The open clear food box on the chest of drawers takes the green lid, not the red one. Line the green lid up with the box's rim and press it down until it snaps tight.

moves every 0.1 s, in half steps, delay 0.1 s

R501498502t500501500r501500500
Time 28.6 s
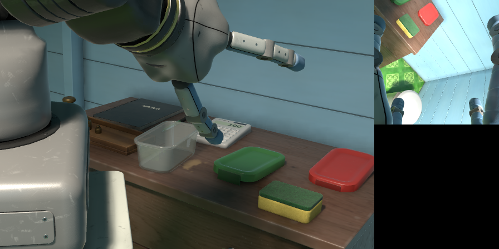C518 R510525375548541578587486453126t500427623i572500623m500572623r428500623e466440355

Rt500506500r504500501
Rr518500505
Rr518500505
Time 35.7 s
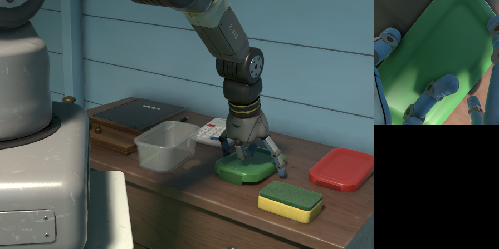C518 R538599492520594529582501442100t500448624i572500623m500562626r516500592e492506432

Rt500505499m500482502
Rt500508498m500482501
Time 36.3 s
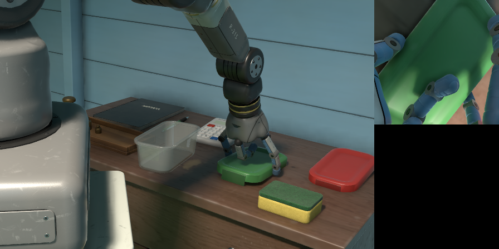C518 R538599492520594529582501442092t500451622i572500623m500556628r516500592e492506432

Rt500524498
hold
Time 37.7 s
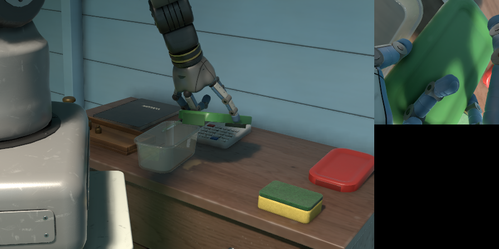C518 R511576497533590529584486448092t500457623i572500623m500563626r516500592e474477435

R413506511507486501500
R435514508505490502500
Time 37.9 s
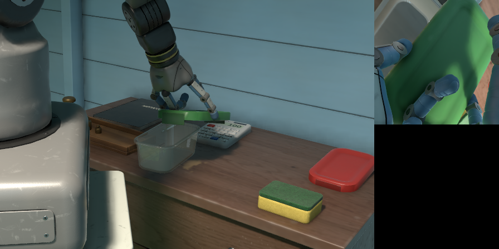C518 R498576499533588534587486453092t500457623i572500623m500563626r516500592e466475436

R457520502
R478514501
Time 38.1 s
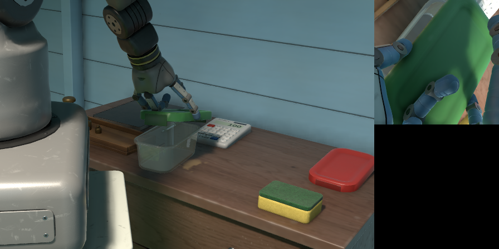C518 R493578500531588536588487455092t500457623i572500623m500563626r516500592e465475437

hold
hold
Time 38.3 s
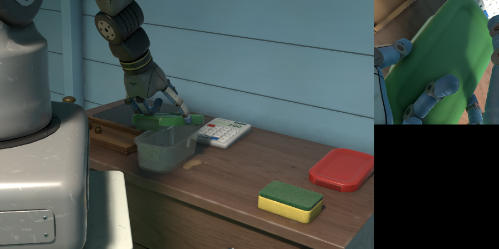C518 R490580500531588536589487456092t500457623i572500623m500563626r516500592e463476438

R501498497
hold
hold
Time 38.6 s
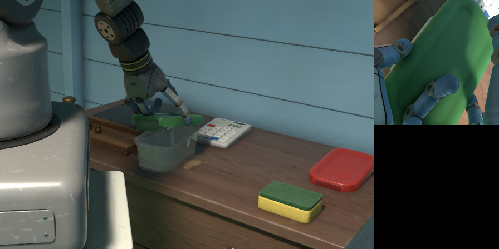C518 R490580500531588536589487456092t500457623i572500623m500563626r516500592e463476438

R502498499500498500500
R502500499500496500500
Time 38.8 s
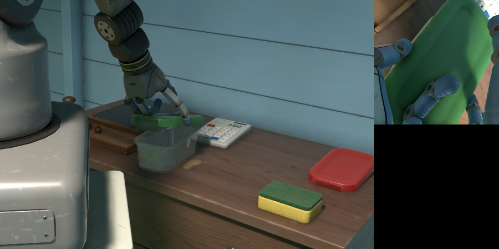C518 R490580500531588536589487456092t500457623i572500623m500563626r516500592e463476438

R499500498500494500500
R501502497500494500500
